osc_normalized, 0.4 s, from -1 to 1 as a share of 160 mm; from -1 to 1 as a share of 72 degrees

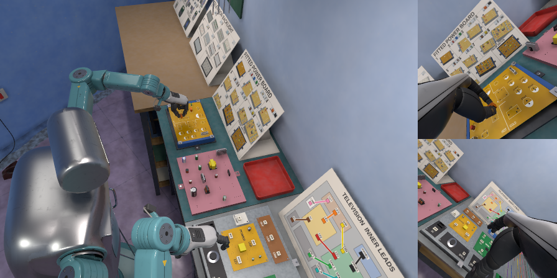R 403 -252 1120, 0 0 -100, 100 0 0, 96, tips 15 -12 123, 21 106 124, 4 106 125. L 497 426 929, 6 0 -100, -100 -7 -6, 0, tips 15 -37 124, 16 -56 125, 7 -45 63. Base. Camera 318 -536 1916, 20 61 -76, 96 -28 3

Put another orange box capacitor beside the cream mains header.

[0.000, 0.000, 0.000, 0.000, 0.000, 0.000, -1.00, 0.000, 0.000, 0.000, 0.000, 0.000, 0.000, 0.000, 0.000, 0.000, -0.107, 0.320, -0.110, 0.000, 0.000, 0.000, 1.00, 0.000, 0.000, 0.000, 0.000, 0.000, 0.000, 0.000, 0.000, 0.000, 0.000, 0.000, 0.000]
